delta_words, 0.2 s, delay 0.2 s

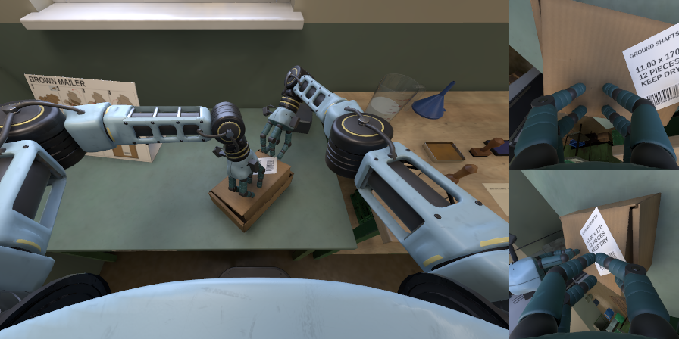R 47 457 363, -38 65 -66, 63 70 32, 0, tips 19 -4 131, 19 8 131, -19 39 131, -19 -3 129. L -13 479 246, 20 96 -17, 55 4 83, 22, tips 18 19 131, 19 -19 131, -19 -19 130, -19 19 132. Base. Head 0 57. Camera 609, 0 84 54, 100 0 0

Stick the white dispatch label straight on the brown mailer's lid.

R right 6 away 4 tipaway 3 cw 1 tipright 1 open 19t500485500i500514500m500485500r500481502 L right 0 open 1t500501500i500499501m500500501r500500500 E500500
